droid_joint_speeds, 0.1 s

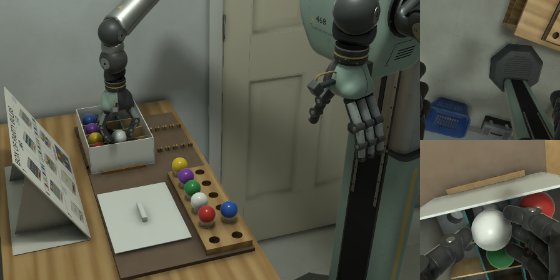R joints 86 60 -115 82 -62 1 137, 514 -457 118, 0 0 -100, 92 -40 0, 40, tips 0 -27 145, 23 22 146, 0 30 147, -23 23 146. L joints 151 56 -130 130 -81 32 -115, 395 295 447, 0 0 -100, 0 -100 0, 126, tips 0 76 145, 23 -74 147, 0 -74 147, -23 -74 147. Torso joints 874. Base. Camera 1145 987 1014, -47 -72 -51, -84 55 0

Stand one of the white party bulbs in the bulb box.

[-0.12, -0.05, -0.01, -0.11, 0.10, 0.01, -0.04, 0.80, 0.000, 0.000, 0.000, 0.000, 0.000, 0.000, 0.000, 0.000, 0.000, 0.000, 0.000, 0.000, 0.00, 0.00, 0.00, 0.00, 0.00, 0.00, 0.00, 0.00, 0.000, 0.000, 0.000, 0.000, 0.000, 0.000, 0.000, 0.000, 0.000, 0.000, 0.000, 0.000, 0.000, 0.000, 0.000, 0.00]
